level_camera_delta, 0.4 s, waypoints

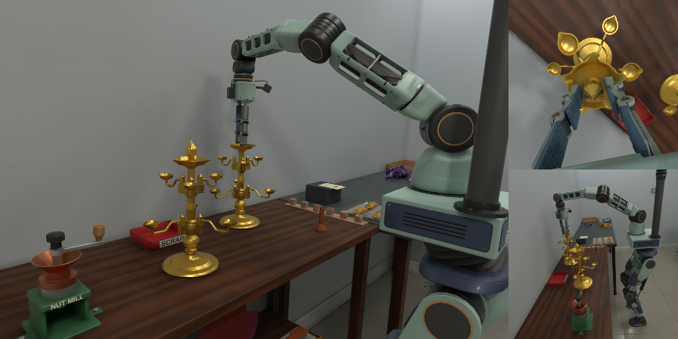R -39 114 1217, -1 100 -1, 31 -1 -95, 37. Base. Camera 413, 1 18 98, 100 -3 0

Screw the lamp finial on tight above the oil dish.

R501485500500500500500 B500499500
